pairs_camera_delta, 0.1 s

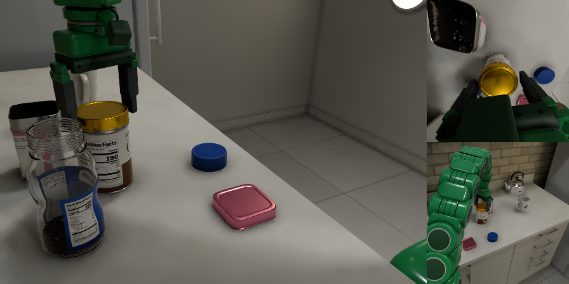R -170 -46 577, -3 90 45, 67 -31 67, 93. Camera 343, 2 -90 -44

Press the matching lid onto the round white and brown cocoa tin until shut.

position x=+0 y=+0 z=+0 grip=+1
